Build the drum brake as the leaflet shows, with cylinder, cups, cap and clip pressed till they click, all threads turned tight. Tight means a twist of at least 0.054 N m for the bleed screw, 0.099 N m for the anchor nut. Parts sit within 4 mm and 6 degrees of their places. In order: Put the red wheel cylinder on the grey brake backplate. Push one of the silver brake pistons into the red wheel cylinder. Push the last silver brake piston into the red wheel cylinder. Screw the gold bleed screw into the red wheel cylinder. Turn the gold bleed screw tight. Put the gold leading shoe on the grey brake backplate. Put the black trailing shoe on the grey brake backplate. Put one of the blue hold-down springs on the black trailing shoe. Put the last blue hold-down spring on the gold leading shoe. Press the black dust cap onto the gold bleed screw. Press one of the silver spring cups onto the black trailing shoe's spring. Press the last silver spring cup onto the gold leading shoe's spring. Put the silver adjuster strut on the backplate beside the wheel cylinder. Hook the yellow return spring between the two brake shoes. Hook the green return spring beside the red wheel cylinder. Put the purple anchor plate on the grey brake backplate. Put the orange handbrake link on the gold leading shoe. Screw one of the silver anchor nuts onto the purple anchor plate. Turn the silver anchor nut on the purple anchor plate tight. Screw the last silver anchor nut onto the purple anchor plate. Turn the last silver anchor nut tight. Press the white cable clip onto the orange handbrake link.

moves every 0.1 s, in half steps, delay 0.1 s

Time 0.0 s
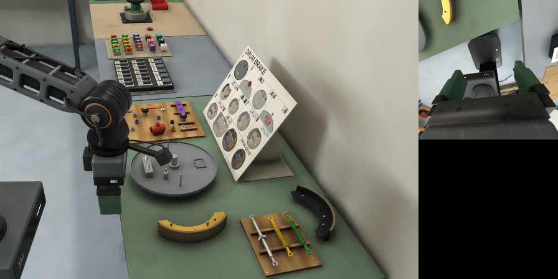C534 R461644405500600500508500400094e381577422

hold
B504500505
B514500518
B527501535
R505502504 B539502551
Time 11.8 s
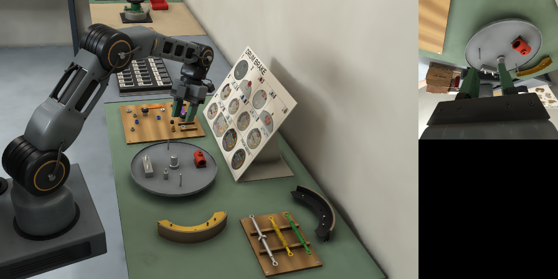C534 R489671527476591466582500442039e448601483

R440506580479578532500
R439510582484578535500
R441514583490580537500
R443516587496580539500
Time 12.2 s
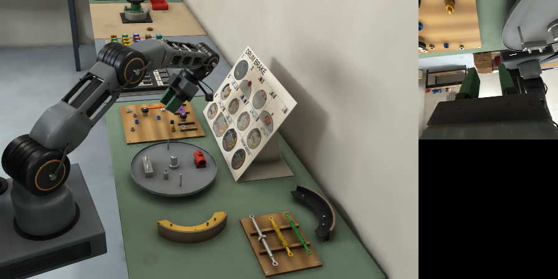C534 R475672544439575477535499406039e454615493

R446518589500580540500
R447522591506580539500
R451524593513580537500
R453532593518580536500
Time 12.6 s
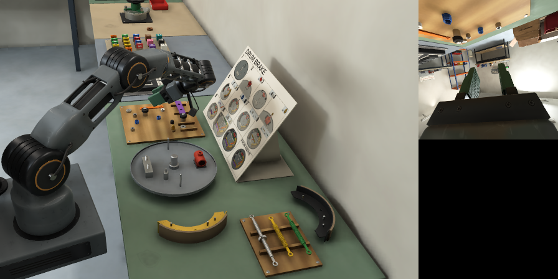C534 R463675564418553520476499403039e454617494

R459542585520574530500
R478546553512550517500
R493542522505526506500
R501528506503510502500
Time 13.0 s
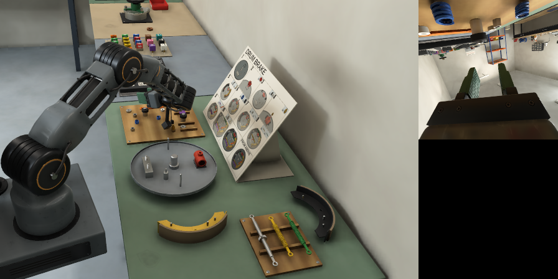C534 R454683580430532564433499426039e451615495

hold
R500502500
hold
hold
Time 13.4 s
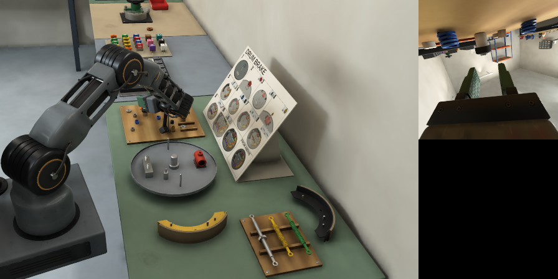C534 R455687581432531567429500429039e451617496

R500518500500502500500
R501532498
R501534498497502500500
R501524498
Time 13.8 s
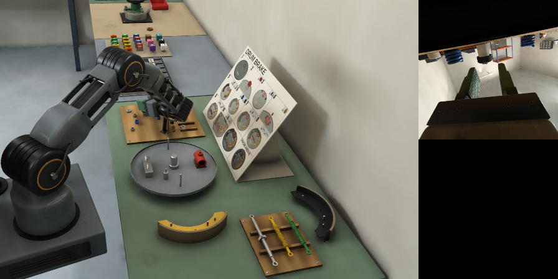C534 R455692581433531568429499430039e451619497

R500512500
hold
hold
R500500500500500500473
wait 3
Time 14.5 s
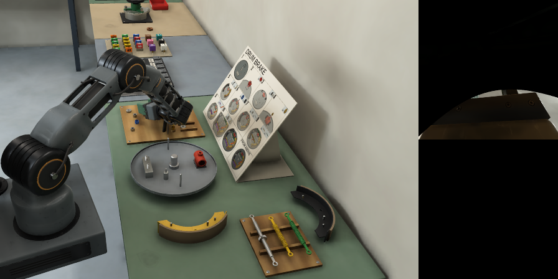C534 R455694581433532568428499430039e452621498

hold
hold
hold
hold
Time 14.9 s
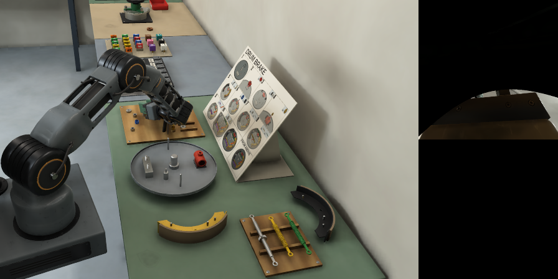C534 R455694581433532568428499430023e452621498

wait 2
R504482495500500497500
R512466487493504492500
R538468456472512477500
R565480423453518460500
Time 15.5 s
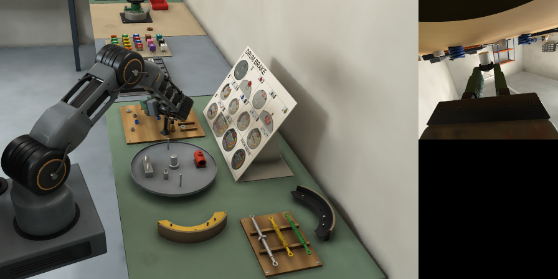C534 R457690579437538567427499432023e451617496

R579488404442522454500
R584494398437524453500
R583500395433524455500
R584502393431524459500
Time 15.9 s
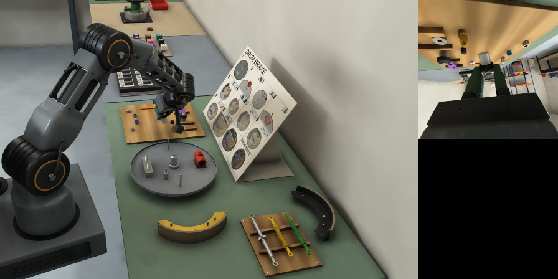C534 R474687557467581549416499446023e446599483

R584502393429526462500
R584502391426526465500
R582506389427524468500
R576512397430522473500
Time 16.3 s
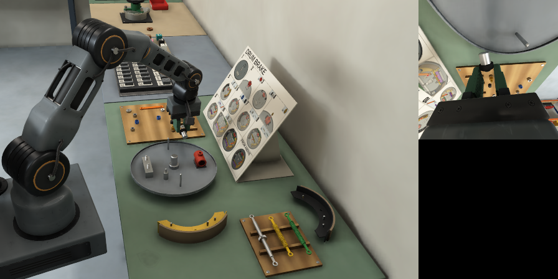C534 R492688534497600503407498464023e444595478

R551522431450516483500
R523530465474508491500
R508522486488504496500
hold
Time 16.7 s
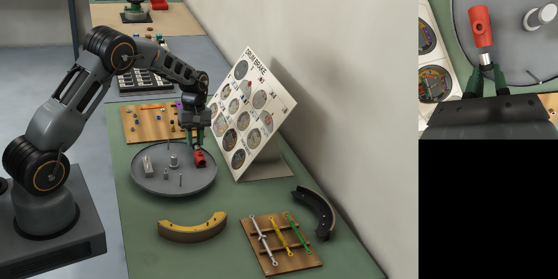C534 R501693521507596473404499473023e449600482

R500502500
hold
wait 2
R499502494
R498506489501500498500
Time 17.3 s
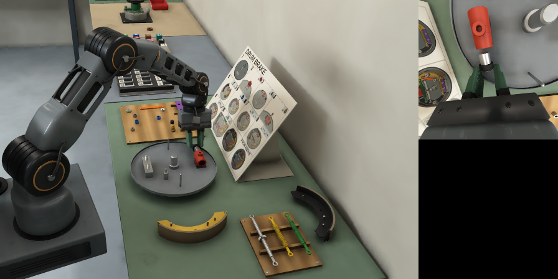C534 R501693521507596472404499474023e449601483

R501504486
R502500487
R504500485497500500500
R504502481496500499500
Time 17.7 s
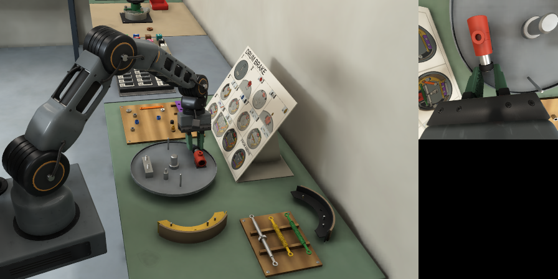C534 R501694518507596472404500474023e449600481

R506502479
R504502481
hold
hold
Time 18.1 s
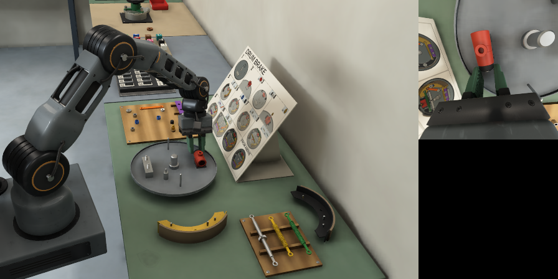C534 R502694514508595471404500474023e449599480

R501502496499500502510
R501502496499500502509
hold
hold
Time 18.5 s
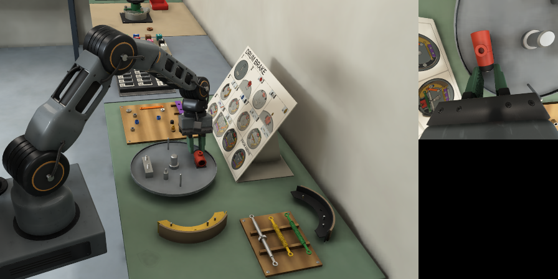C534 R502694514508595471404500474023e449599480

hold
hold
R499498502
R499484502
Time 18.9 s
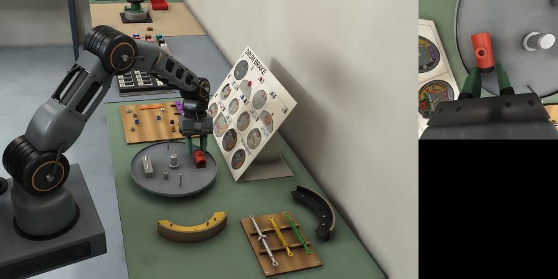C534 R503694514507595470403499474032e450599480

R499468512507500500507
R491466548533496510500
R483474587558492519500
R478480606573492522500
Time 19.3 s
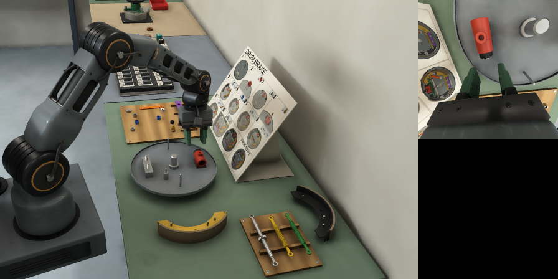C534 R501688521503599487404499472039e448597478

R478484613578492526500
R478486613580492527500
R478488613580492527500
R478490610578492529500
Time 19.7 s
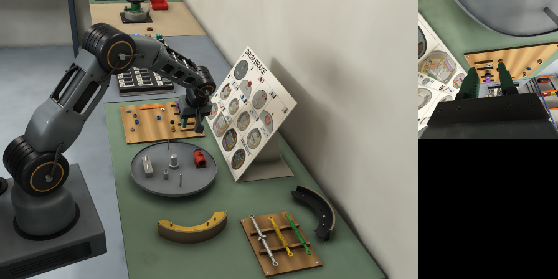C534 R496685545484589542406499466039e450597476

R479492609577492530500
R480498604576494532500
R481504596570494530500
R487516560547496520500
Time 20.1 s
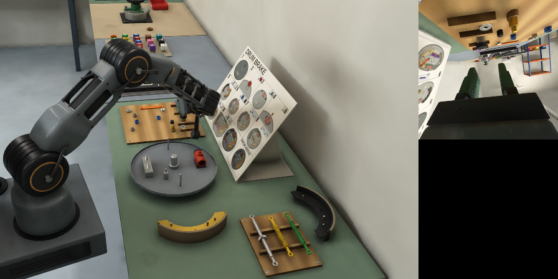C534 R492684566466554577408499461039e457608482

R494526525523498510500
R498518506
R499508502
hold
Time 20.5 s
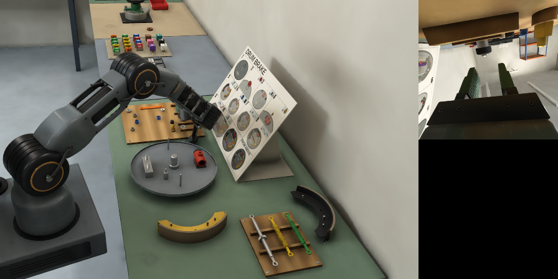C534 R490687575461532586409499459039e462618488

hold
hold
R500516500
R500530500
R500532500
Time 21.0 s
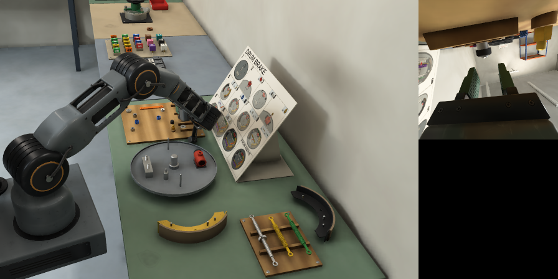C534 R490689575461532586409499459039e462619488

R498524499
R500512500
hold
R500500500
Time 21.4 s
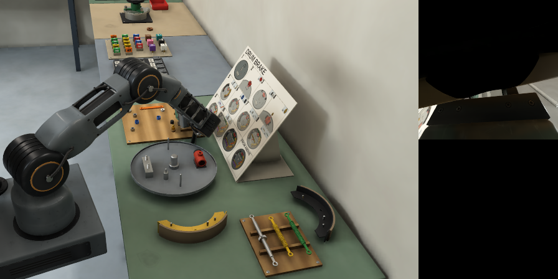C534 R490694575461532586409499459039e463623489

R500498500500502500473
hold
hold
hold
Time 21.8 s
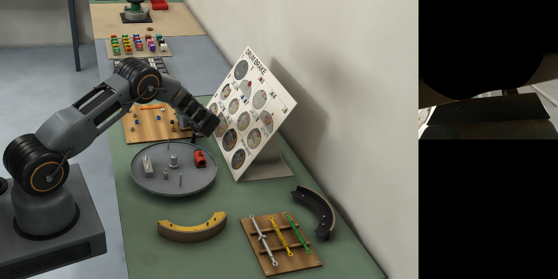C534 R490694575461532586409499459039e463622489

hold
hold
hold
hold
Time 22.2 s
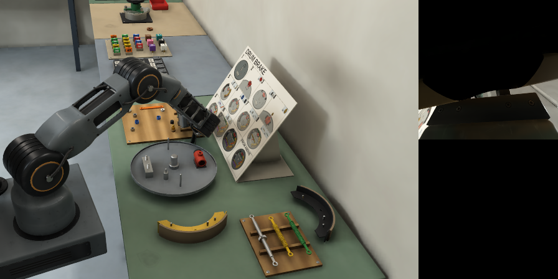C534 R490694575461532586409499459023e463622489

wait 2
R501482496498496499500
R501462486495486496500
R501452458486460489500
R507454428474436481500
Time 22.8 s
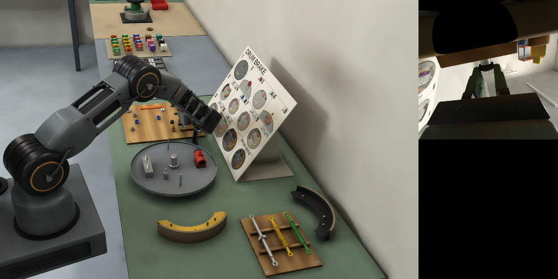C534 R490690573458534584411500455023e463620488

R513460410470424473500
R513464405471420468500
R516470405476420465500
R519472407481420461500
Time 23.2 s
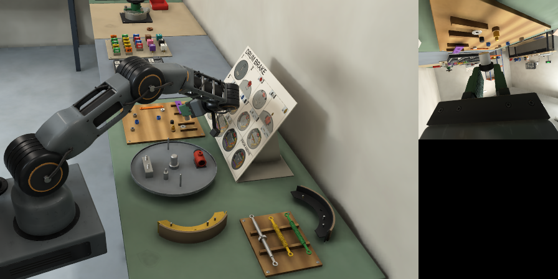C534 R492681556431558544447501415023e465620485

R521472408488418459500
R523474410495418459500
R526478412503418460500
R527480413508418459500
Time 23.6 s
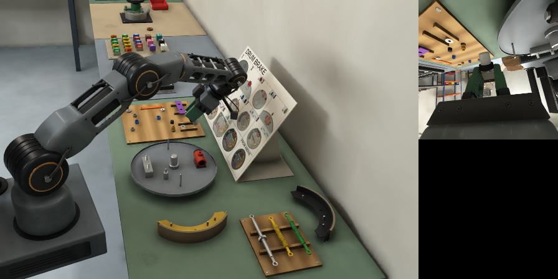C534 R497675536441581497505501400023e463616484

R528482416514418461500
R527484420522418464500
R526488422528418469500
R525492424532418471500
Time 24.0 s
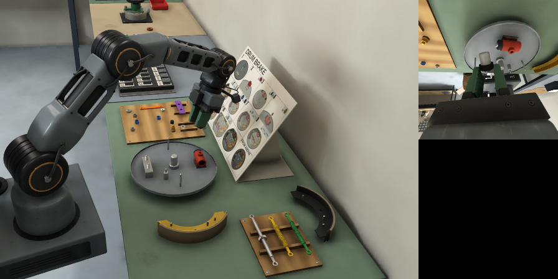C534 R502671517475595482562501422023e453599475

R523500425535420476500
R521508428536420485500
R519520434537424490500
R515532439538430496500
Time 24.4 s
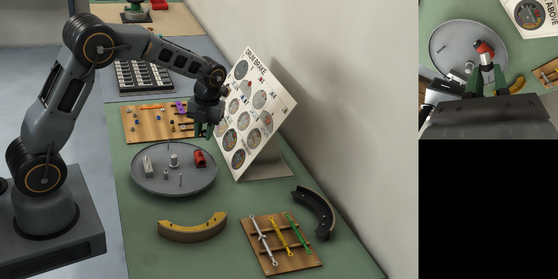C534 R507672500499600502596501473023e443586460

R511558446533438500500
R509584454526448502500
R504584471516466502500
R501562488507486500500
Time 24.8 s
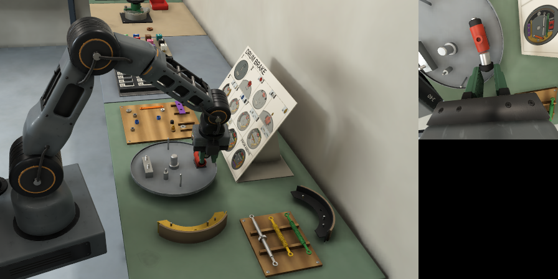C534 R510684488494597525598501520023e448587454

R498532499
R500512500500498500500
R500502500
hold
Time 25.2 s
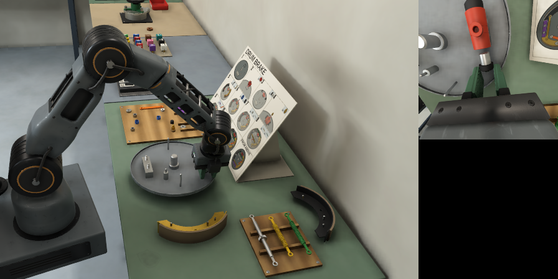C534 R510693487492596528597500526023e453591454

hold
R496502505
R494504511
R496504512
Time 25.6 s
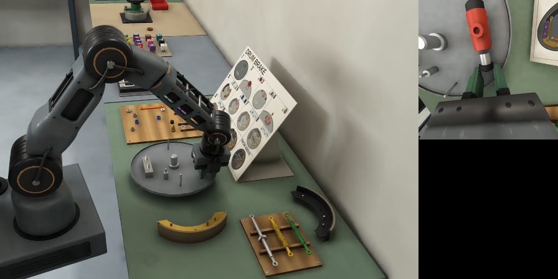C534 R510693487492596528597500526023e453591454

R497500510
R495500514503500500500
R494502518504500501500
R494502521
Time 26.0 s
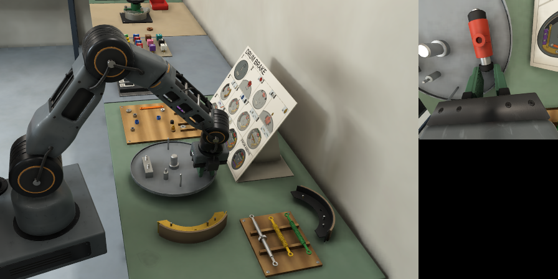C534 R509694490492595529597500526023e453591455

R495502516
R497500510
hold
hold
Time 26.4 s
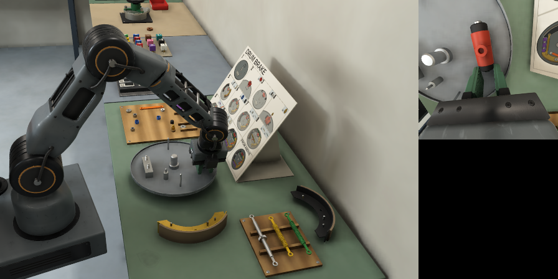C534 R508694493492595530597500526023e453591456

R499502502500500500510
R499502502500500500509
hold
hold
hold
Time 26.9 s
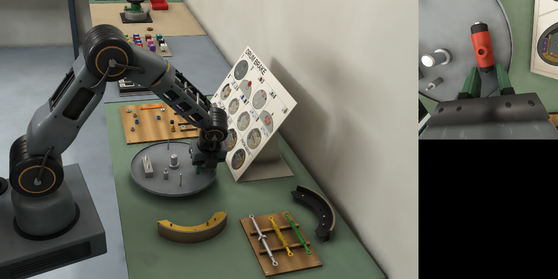C534 R508694493492595530597500526032e453591457

R500498500
R500488500
R500472500
R494456518498496499486
R481444548494490498500
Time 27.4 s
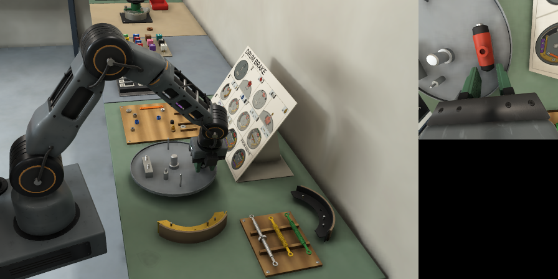C534 R508692493492595530597500526032e452590456

R469448574490482497500
R462466591486478495500
R459484599486478495500
R456496602486476495500
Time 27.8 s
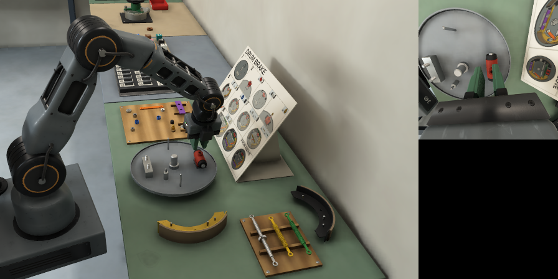C534 R502681508491597522593500537018e445588461

R458504601488476493500
R458508601488476493500
R458514601490476493500
R458522601490476493500
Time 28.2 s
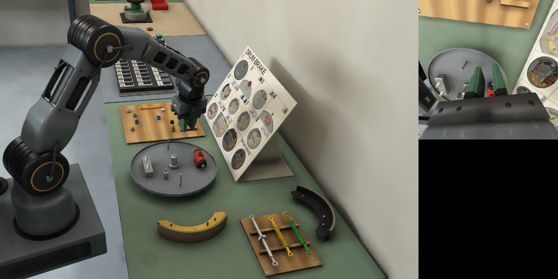C534 R494681528493599511586500552018e444592474

R459530595489478492500
R461542589492480491500
R473546567495484494500
R486542532
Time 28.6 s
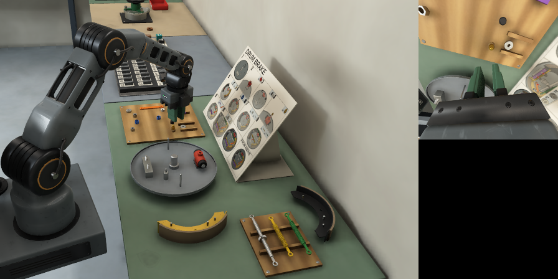C534 R483688552498600501574501568018e442602489

R497530508500498500500
R500514500
R502504501
hold
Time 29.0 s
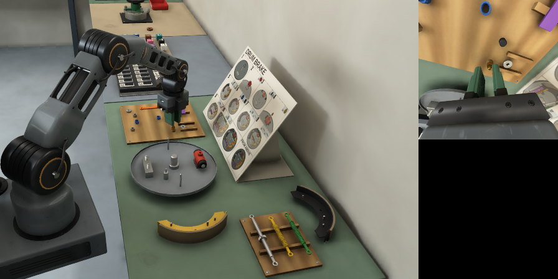C534 R482694556500600499571501570018e443606493

hold
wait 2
R500480500500498500500
R500464500500490500507
R500464500500460500500
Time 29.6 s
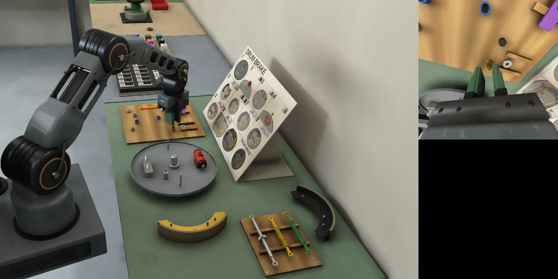C534 R482694556499600499571501570018e442606493

R501474498500430500500
R503486500500418500500
R503500500500414500500
R502514501500414500500
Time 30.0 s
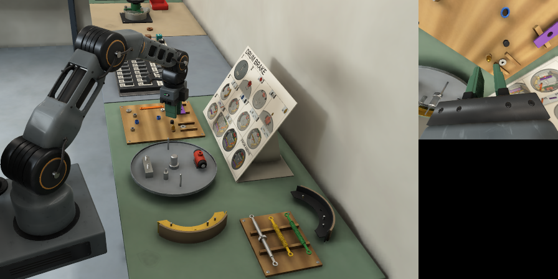C534 R482687557500600500540500592022e442603491

R500522500500420500500
R501530498500446500500
R501534498500476500500
R500524500500492500500
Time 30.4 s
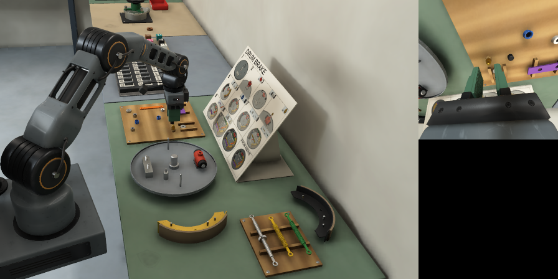C534 R482691557500600500478500597025e442605492

hold
R500500500
hold
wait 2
R500514500
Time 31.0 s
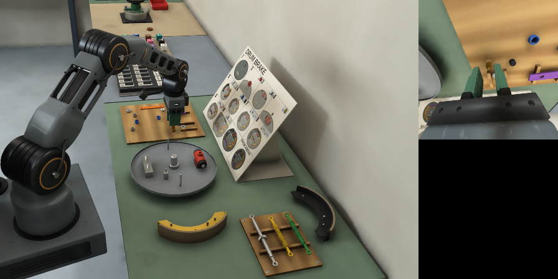C534 R482695557500600500474500597025e443606493

R500528500
R500530500499502502500
R500522500
R500512500
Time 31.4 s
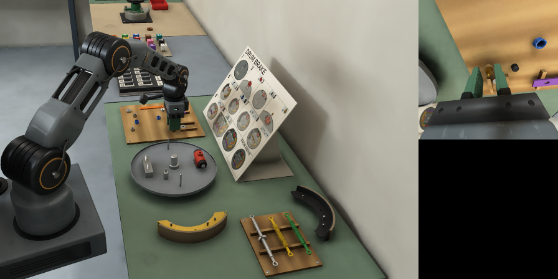C534 R482700557500600499475501597025e444608494

hold
R500500500
R500500500500500500475
hold
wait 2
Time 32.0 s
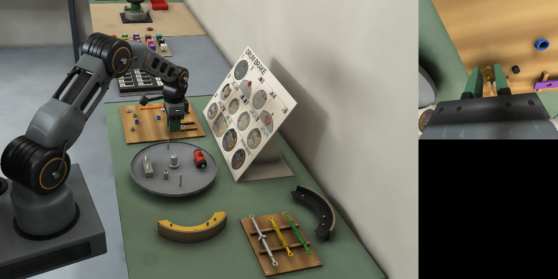C534 R482701557500600499475501597025e444609495

hold
hold
hold
hold
R501482498
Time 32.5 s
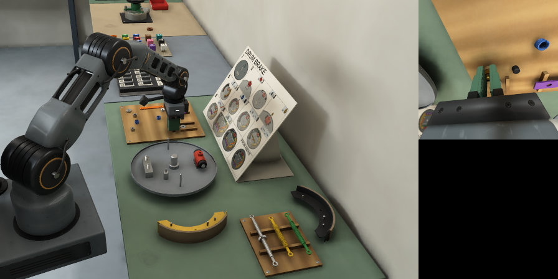C534 R482701557500600499475501597010e444609495

R505464494
R515448466500502500500
R528444436500504500500
R538448416502506501500
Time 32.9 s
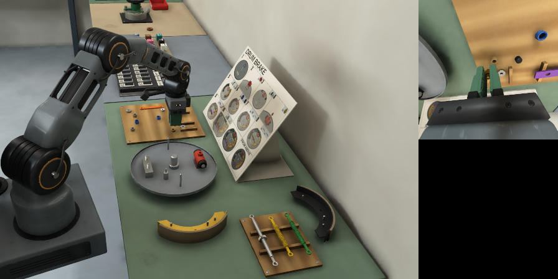C534 R485692552500600499476501597010e443605491

R541458408500506500500
R543466405498506499500
R545470403500506500500
R544474401499508502500
